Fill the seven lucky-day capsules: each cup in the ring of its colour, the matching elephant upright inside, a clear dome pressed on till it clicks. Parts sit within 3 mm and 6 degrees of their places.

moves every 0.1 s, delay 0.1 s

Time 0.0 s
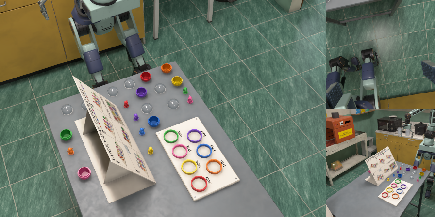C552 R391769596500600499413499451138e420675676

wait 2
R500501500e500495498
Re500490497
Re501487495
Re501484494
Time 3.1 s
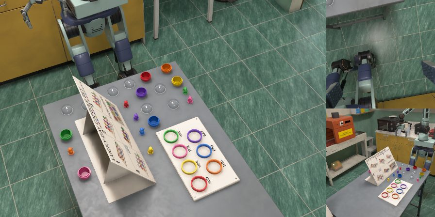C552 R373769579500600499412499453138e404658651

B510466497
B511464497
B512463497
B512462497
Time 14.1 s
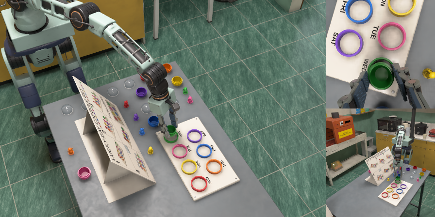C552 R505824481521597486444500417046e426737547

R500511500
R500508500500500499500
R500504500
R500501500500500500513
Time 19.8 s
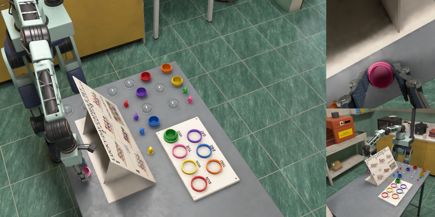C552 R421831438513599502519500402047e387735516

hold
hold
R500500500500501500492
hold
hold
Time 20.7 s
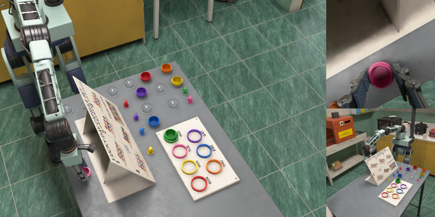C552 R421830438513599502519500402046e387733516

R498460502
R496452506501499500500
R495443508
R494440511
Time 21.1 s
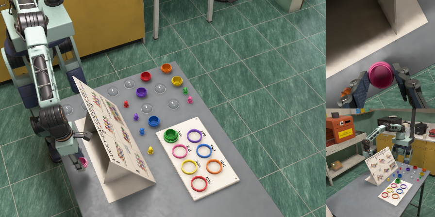C552 R419805441513599502519499402046e385718520

R495439513
R496439514
R498440516
R500441519
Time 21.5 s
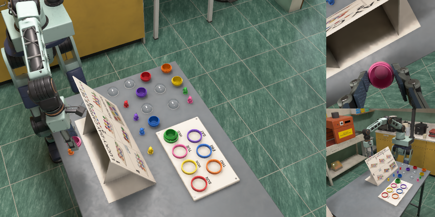C552 R418778447513599502519500402046e383700528

R505442523
R510444527
R519454532
R529466538
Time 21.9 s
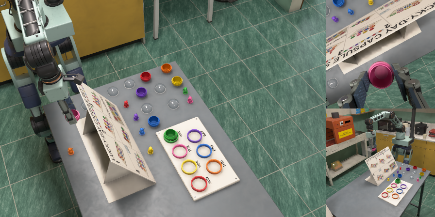C552 R423758458513599502519500402046e382687539

R537484543501499501500e514480531
R541500544
R542515541
R540525540
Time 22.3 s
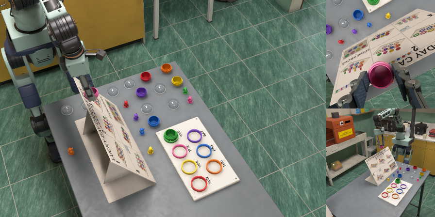C552 R442758479512599503520500402046e388680551

R537531537
R536536536
R535540536
R533542535
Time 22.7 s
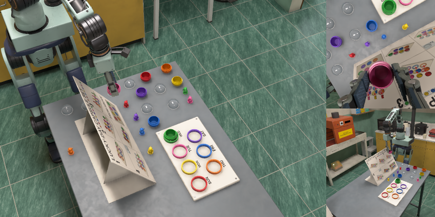C552 R458775495512599503520501402046e395680557

R531541533
R531542533
R531542533499499500500
R530540532e524514510
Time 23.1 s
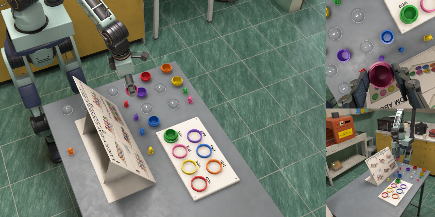C552 R472793510512599503521500402046e404684560

R528535530e523515509
R525529526e519514507
R520522520e515511505
R514515515e510508504
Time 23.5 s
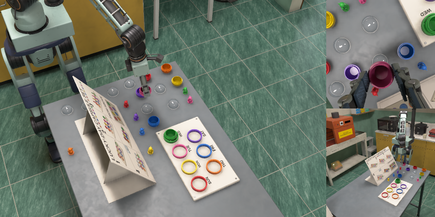C552 R482804519512599502521500402046e413691563

R508508509e505504502
Re501501501
hold
hold
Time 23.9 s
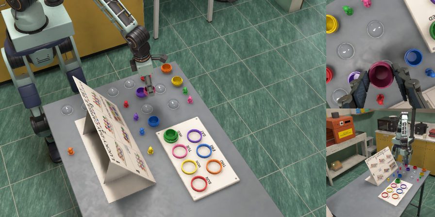C552 R484806521513599502521500402046e414692564

hold
B500503500
B500507500
B499512500
B499516499
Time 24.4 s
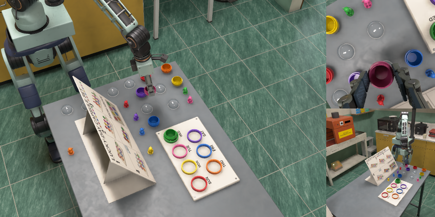C552 R486806523513599503521500402046e417692565

B499521499
B499525499
B499528499
B499530499
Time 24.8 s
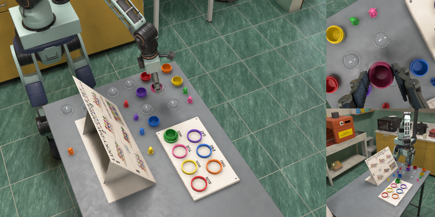C552 R494806527513599503520500402046e426692570

B499532499
B499534499
B499537498
B498537498
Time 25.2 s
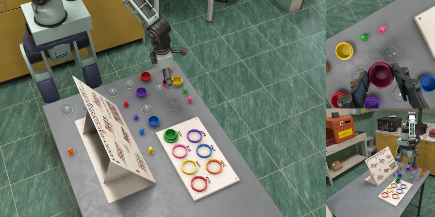C552 R507806533513599502520500402046e439692577

B498537499
B499536499
B499534499
B499531499
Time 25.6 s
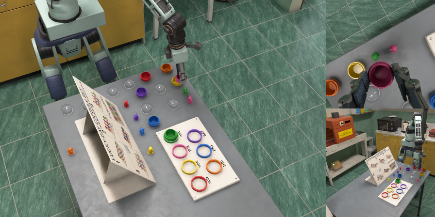C552 R521806540513599502520500402046e453692584

B499529499
B499526499
B499523499
B499519499
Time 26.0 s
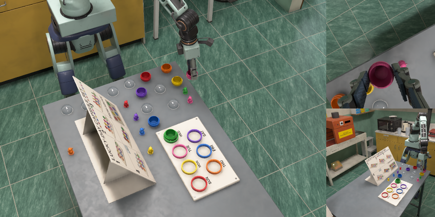C552 R532806545513599502519500402046e463692589

B499515499
B500510500
B500505500
hold
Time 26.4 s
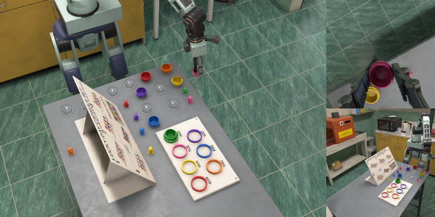C552 R537806548513599502519500402046e468692591

B499502498
B499505496
B499509493
B498511491
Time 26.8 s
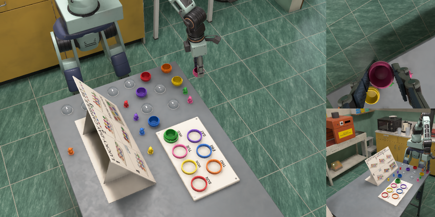C552 R537806548513599502518500402046e469692592

B498513490
B498516488
B497519486
B496521483
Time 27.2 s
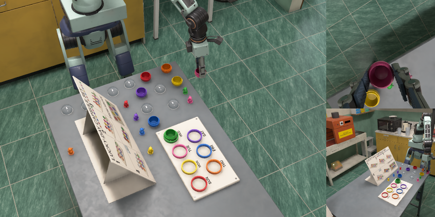C552 R539806546513599502515500401046e473692593

B496523482
B496525480
B496527478
B496529477
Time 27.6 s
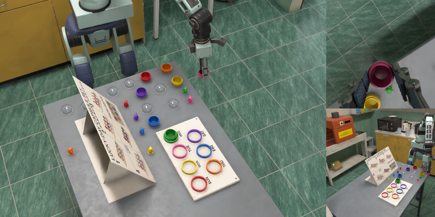C552 R543806545513599501509500400046e480692595

B496531476
B495532475
B495533473
B495535472
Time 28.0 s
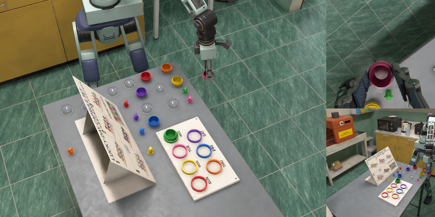C552 R548806541513599500500500400046e488692597

B495537471
B495537471
B494537470
B494538470
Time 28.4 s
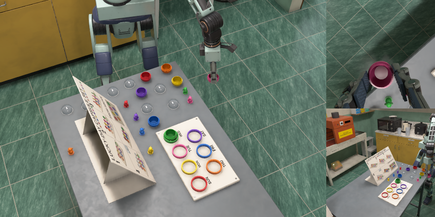C552 R553806537513599499491500400046e499692598

B494540469
B495540469
B495540468
B494539469
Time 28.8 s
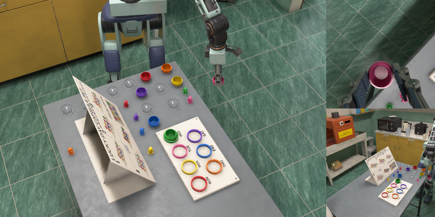C552 R558806533513599498483500401046e510692599

B494539469
B494538470
B495537470
B495537471
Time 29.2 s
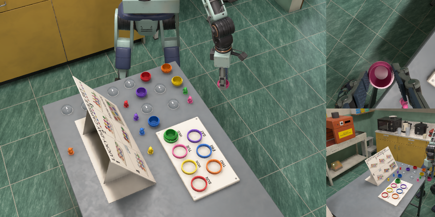C552 R562806529512599496474500404046e521692598

B495536472
B495534473
B495533473
B495532475
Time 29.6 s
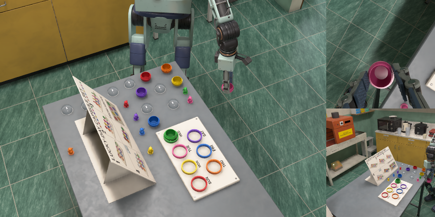C552 R566806523512599495464500407046e530692596

B495530476
B496528478
B496526479
B496524481
